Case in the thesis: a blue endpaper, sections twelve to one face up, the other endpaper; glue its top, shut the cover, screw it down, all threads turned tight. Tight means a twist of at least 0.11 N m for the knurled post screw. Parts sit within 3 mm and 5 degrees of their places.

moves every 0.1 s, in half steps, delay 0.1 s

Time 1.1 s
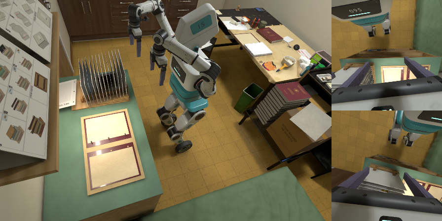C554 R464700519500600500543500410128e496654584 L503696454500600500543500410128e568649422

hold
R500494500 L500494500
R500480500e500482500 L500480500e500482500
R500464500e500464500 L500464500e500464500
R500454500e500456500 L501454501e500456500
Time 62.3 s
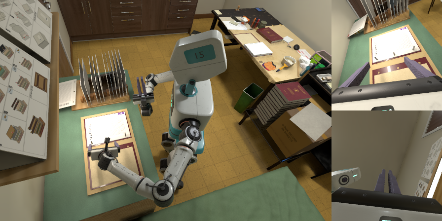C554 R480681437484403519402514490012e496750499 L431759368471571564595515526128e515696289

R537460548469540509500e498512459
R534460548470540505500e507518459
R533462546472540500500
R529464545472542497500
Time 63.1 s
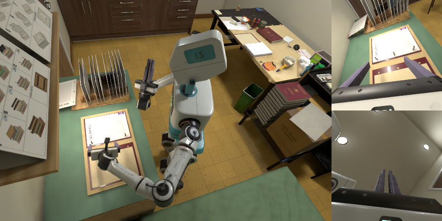C554 R494664456513421559411517543012e494751483 L431759368471571564595516526128e515696289

hold
R499500499
hold
B500500501
R500500500 B500500506
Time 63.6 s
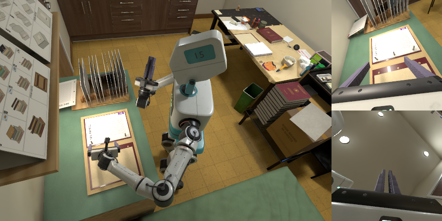C554 R495662458516423561414520547012e494751482 L431759368471571564595516526128e515696289

B500500517
B500500529
L500500497 B500500540
R500500497 B500500550
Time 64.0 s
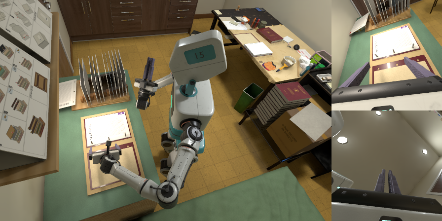C554 R493662455513423562412520543012e491751479 L433759361468571563594516530128e521696287

L501500499 B500500559
B500500566
L501500499 B500500571
B500500575
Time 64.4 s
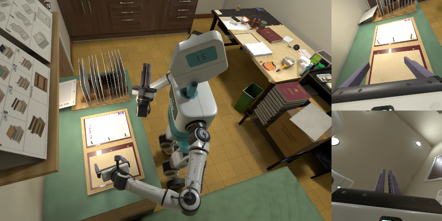C554 R488662441502423563406520527012e481751465 L445759339458571556587516546128e545697281

B500500577
B500500576
B500500573
B500500569
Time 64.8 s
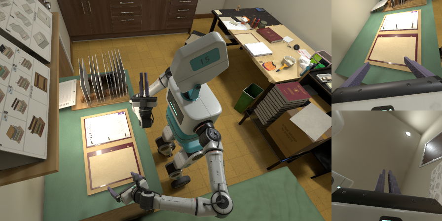C554 R484662423487423562402519504012e473751444 L467759313446571545574516565128e577697281

B500500563
B500500555
B500500546
B500500535
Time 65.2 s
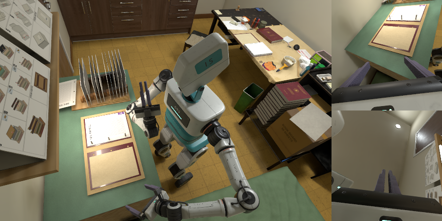C554 R485662407476423559403519485012e470751426 L489759296438571533560516578128e604697286

L499500501 B500500524
R499500501 B500500512
L496500501
R499500501
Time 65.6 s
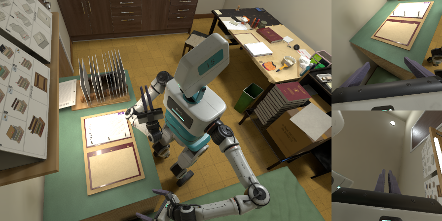C554 R486662401471423556405519478012e469751418 L499759291435571528554516583128e614697289

hold
hold
R499498501501502499500
R490490507501510493500
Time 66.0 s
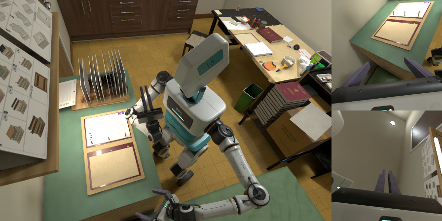C554 R486662401471423556404520478012e469751419 L499759291436571528554516583128e614696289

R482482516503522486500
R473472524505532477500
R466466531505538472500
R462464536504540467500
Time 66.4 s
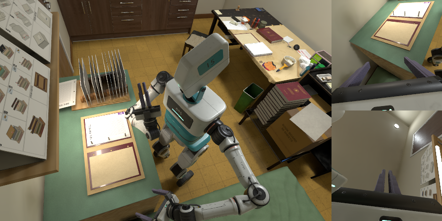C554 R482659405472424559405530493012e469751419 L499759291436571528554516583128e614696289

R462464536504540467500
R461466537503540466500
R459468539502538463500e497488489
R458470540501536462500
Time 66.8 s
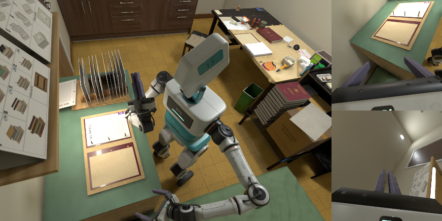C554 R474651413473430566418552522012e469750417 L499759291436571528554516583128e614696289

R457472541500534460500
R452474543498532459500
R449478543498530459500
R445484544497528458500
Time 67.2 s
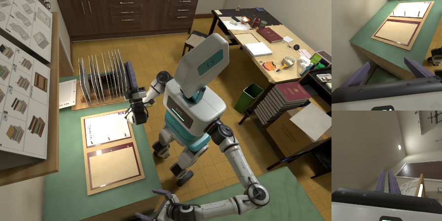C554 R464644422472439574445574540012e469746414 L499759291436571528554516583128e614697289

R442486547497526455500
R440492547497524455500
R435500546495520453500
R433508546494518452500e497476486
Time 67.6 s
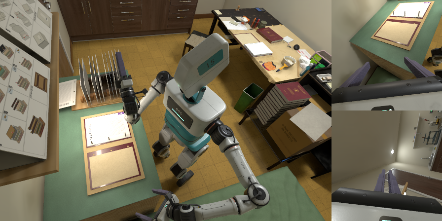C554 R452641433470452582482588545012e470742409 L499759291436571528554516583128e614697289

R430514546494516452500
R425524545492514451500
R424534543492512451500
R421544540492508451500
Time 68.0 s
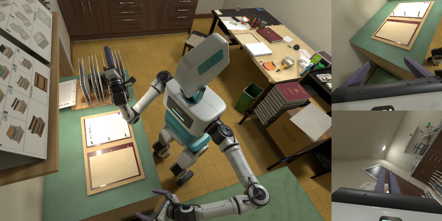C554 R436644443466469589521589540012e469736406 L499759291436571528554516583128e614696289

R421554538491506449500
R421564532491504449500
R422574528491502449500
R425584522491500449500
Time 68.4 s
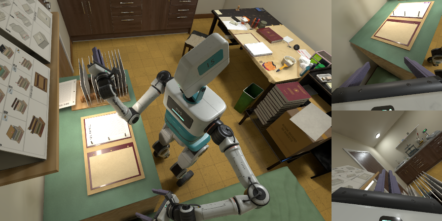C554 R419656452464488592556577532012e468733405 L499759291436571528554516583128e614696289

R429590518491498452500
R436596513492498453500
R444600509491496455500
R451604502491496458500
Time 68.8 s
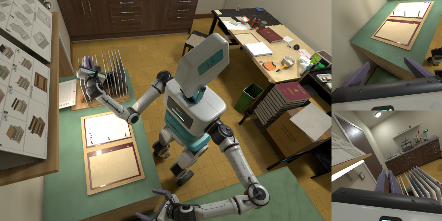C554 R404675456463508593580553527012e468733404 L499759291436571528554516583128e614696289

R458608498491494460500
R463610492491494460500
R472610489491494460500
R477612486491494463500
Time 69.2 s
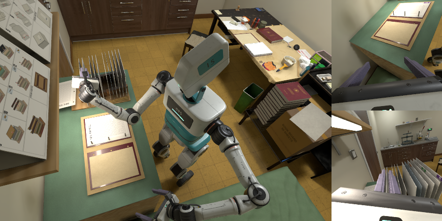C554 R394699456466526590592527527012e469735405 L499759291436571528554516583128e614696289

R484610485491492463500
R490590485493494470500
R494566489494496480500
R499538493497498489500
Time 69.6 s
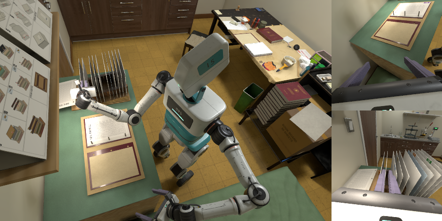C554 R390722453470539587595504531012e471738405 L499759291436571528554516583128e614696289

R500512497
hold
hold
hold
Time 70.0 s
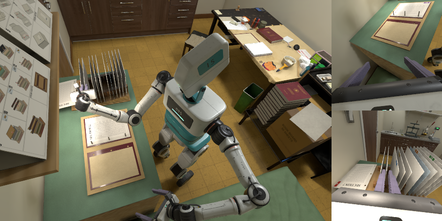C554 R390727452472542586595499531012e471738405 L499759291436571528554516583128e614696289

R496502510499500501500
R492508520
R489514528
R489516531
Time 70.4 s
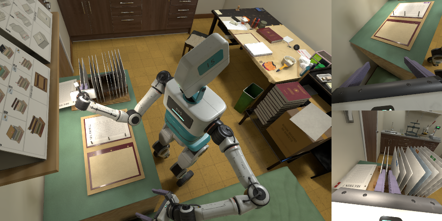C554 R389728454472542586595500531012e471739406 L499759291436571528554516583128e614696289

R488516533500498500500
R488516533
R490514530
R493510521
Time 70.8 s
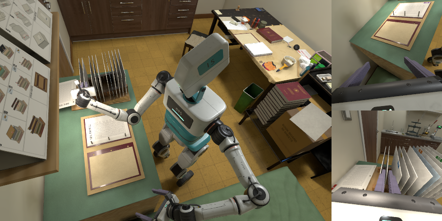C554 R386731462471543586595500532012e470742409 L499759291436571528554516583128e614696289

R496506510
hold
R500500500
R500500500500500500495
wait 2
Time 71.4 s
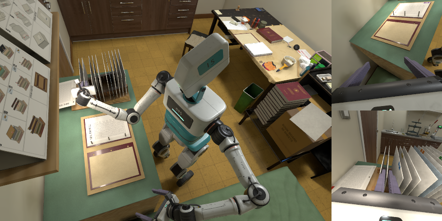C554 R385733465471542586595500532012e469743410 L499759291436571528554516583128e614696289

hold
R500500500500500500497
hold
hold
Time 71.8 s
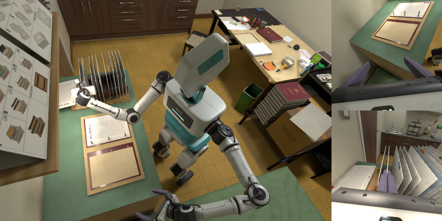C554 R385733465471542586595500532002e469743410 L499759291436571528554516583128e614696289

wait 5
R499482501503500503500
R499460501507500504500
R499438501511500506500
R500426497514498506500
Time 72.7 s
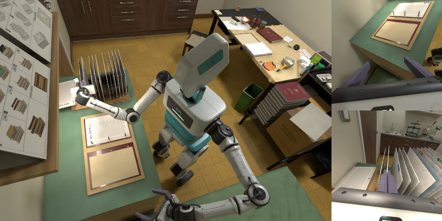C554 R385729465471541587595500531002e468741410 L499759291436571528554516583128e614696289

R508420477513498504500
R517420455511500506500
R523430430511500506500
R529438416514500506500
